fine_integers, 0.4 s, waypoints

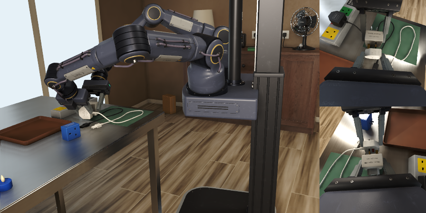R 524 248 50, -6 70 -71, 100 9 0, 54. L 518 316 59, 5 -67 -74, -100 -8 0, 47. Camera -140 1312 409, 31 -90 -29, -95 -31 -5
52366,24779,4977,-16752,-18261,-6910,5430,51795,31557,5869,18711,-17310,7160,4671

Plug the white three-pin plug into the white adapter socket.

52366,24754,4990,-16725,-18160,-7092,4449,51840,30836,5931,18855,-17206,7290,3689
